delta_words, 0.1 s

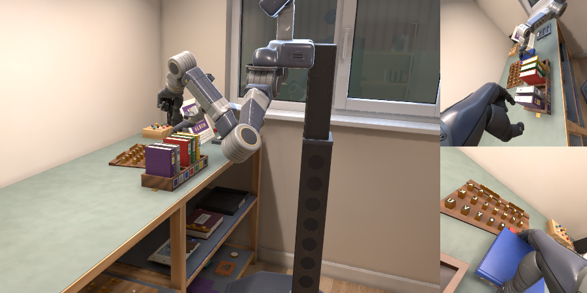R -177 537 1871, 0 100 -1, -89 1 46, 96, tips 15 -14 122, 21 111 121, 4 105 126, -12 106 121, -28 106 101. L -160 306 1384, -14 99 2, 28 6 -96, 25, tips 15 -19 124, 15 -75 125, 7 -43 74, -10 -40 66, -21 -39 60. Base. Camera 590, 0 28 96, 100 -2 0

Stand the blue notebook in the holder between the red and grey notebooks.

R up 26 near 1 tipaway 0 close 4t494529503i500479506m501486501r501491502l500497502 L up 25 open 1t500500500r500500500l501500499 B500500500
